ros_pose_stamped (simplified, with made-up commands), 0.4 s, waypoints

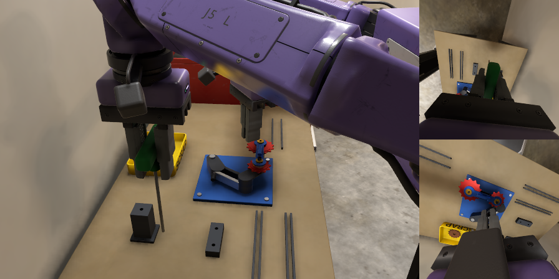R 384 -67 122, 0 1 -100, -35 94 1, 7. L 543 192 232, 0 0 -100, 98 -18 0, 21. Base. Camera 479 593 506, -2 -86 -51, -100 4 -3
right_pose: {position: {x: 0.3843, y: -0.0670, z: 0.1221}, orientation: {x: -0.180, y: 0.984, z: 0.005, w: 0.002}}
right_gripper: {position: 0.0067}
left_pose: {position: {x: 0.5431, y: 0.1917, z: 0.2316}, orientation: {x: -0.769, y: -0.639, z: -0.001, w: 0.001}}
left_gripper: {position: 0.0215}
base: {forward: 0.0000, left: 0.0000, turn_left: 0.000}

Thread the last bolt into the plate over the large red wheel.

right_pose: {position: {x: 0.3548, y: -0.1230, z: 0.1185}, orientation: {x: -0.566, y: 0.825, z: 0.000, w: 0.001}}
right_gripper: {position: 0.0000}
left_pose: {position: {x: 0.5429, y: 0.1919, z: 0.2321}, orientation: {x: -0.769, y: -0.639, z: -0.001, w: 0.001}}
left_gripper: {position: 0.0000}
base: {forward: -0.0002, left: 0.0000, turn_left: 0.000}
